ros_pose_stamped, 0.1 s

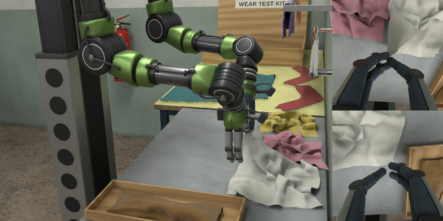R 467 -188 911, 5 0 -100, -1 -100 0, 4, tips 0 -11 145, 12 10 147, -12 10 147. L 470 -7 921, 5 0 -100, -1 -100 0, 0, tips 0 7 145, 12 -6 147, -12 3 145. Base. Camera 628 -1185 1405, -32 89 -34, 95 32 -5
right_pose: {position: {x: 0.4673, y: -0.1879, z: 0.9108}, orientation: {x: -1.000, y: 0.005, z: -0.023, w: 0.000}}
right_gripper: {position: 0.0044}
right_thumb: {thumb_x: 0.0000, thumb_y: -0.0115, thumb_z: 0.1454}
right_index: {index_x: 0.0115, index_y: 0.0100, index_z: 0.1468}
right_middle: {middle_x: -0.0115, middle_y: 0.0100, middle_z: 0.1467}
left_pose: {position: {x: 0.4698, y: -0.0074, z: 0.9206}, orientation: {x: 1.000, y: -0.003, z: 0.024, w: 0.002}}
left_gripper: {position: 0.0000}
left_thumb: {thumb_x: 0.0000, thumb_y: 0.0068, thumb_z: 0.1448}
left_index: {index_x: 0.0115, index_y: -0.0060, index_z: 0.1468}
left_middle: {middle_x: -0.0115, middle_y: 0.0028, middle_z: 0.1450}
base: {forward: 0.0000, left: 0.0000, turn_left: 0.000}

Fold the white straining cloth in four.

right_pose: {position: {x: 0.4618, y: -0.1887, z: 0.8807}, orientation: {x: -1.000, y: 0.001, z: -0.014, w: 0.000}}
right_gripper: {position: 0.0245}
right_thumb: {thumb_x: 0.0000, thumb_y: -0.0211, thumb_z: 0.1450}
right_index: {index_x: 0.0115, index_y: 0.0201, index_z: 0.1463}
right_middle: {middle_x: -0.0115, middle_y: 0.0205, middle_z: 0.1466}
left_pose: {position: {x: 0.4697, y: -0.0074, z: 0.9207}, orientation: {x: 1.000, y: -0.003, z: 0.024, w: 0.002}}
left_thumb: {thumb_x: 0.0000, thumb_y: -0.0141, thumb_z: 0.1335}
left_index: {index_x: 0.0115, index_y: 0.0124, index_z: 0.1380}
left_middle: {middle_x: -0.0115, middle_y: 0.0166, middle_z: 0.1370}
base: {forward: 0.0002, left: 0.0000, turn_left: 0.000}
